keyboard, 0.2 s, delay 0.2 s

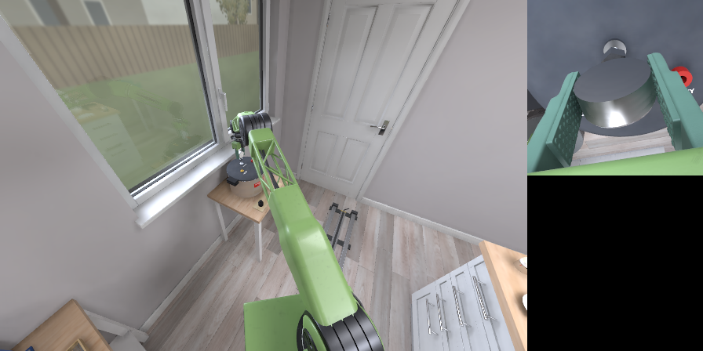R -173 756 1090, 0 100 0, 52 0 86, 54. Base. Head -8 41. Camera 1048, 0 66 76, 100 0 0

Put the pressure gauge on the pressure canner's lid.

> d1 f10 s1 x10
